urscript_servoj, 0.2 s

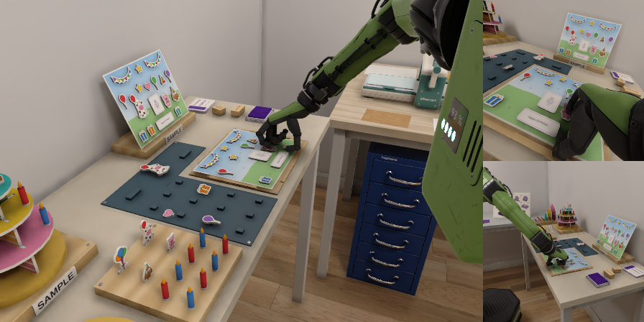R joints -51 77 56 40 104, 256 -631 3, 8 34 -94, 96 -29 -2, 26, tips 16 18 107, 16 75 106, 7 43 74, -10 40 66. Torso joints 708. Base. Camera 286 301 522, 6 -86 -51, -100 -7 -1
servoj([-0.8919, 1.3513, 0.9712, 0.6984, 1.8082])
rq_move(186)
set_thumb([0.016, 0.018, 0.107])
set_index([0.016, 0.075, 0.106])
set_middle([0.007, 0.043, 0.074])
set_ring([-0.010, 0.040, 0.066])
set_torso([0.708])
set_base([0.000, 0.000, 0.0000])

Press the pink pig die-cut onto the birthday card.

servoj([-0.8924, 1.3548, 0.9621, 0.7179, 1.8125])
rq_move(185)
set_index([0.015, 0.077, 0.109])
set_middle([0.007, 0.044, 0.073])
set_ring([-0.010, 0.040, 0.065])
set_base([0.000, 0.000, -0.0004])
